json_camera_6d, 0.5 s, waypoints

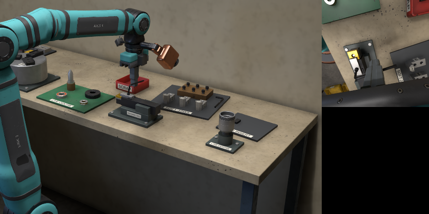R -96 -87 1922, -3 91 41, 55 -33 77, 0. Base. Camera 1679, 2 -91 -41
{"arm": {"position": [-0.096, -0.087, 1.922], "rotation": [-0.835, -0.247, 0.492, 0.550, -0.326, 0.769], "gripper": 0.000}, "base": [0.000, 0.000, 0.000]}

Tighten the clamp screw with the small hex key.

{"arm": {"position": [-0.083, -0.085, 1.918], "rotation": [-0.834, -0.246, 0.494, 0.552, -0.330, 0.766], "gripper": 0.000}, "base": [0.000, 0.000, 0.000]}
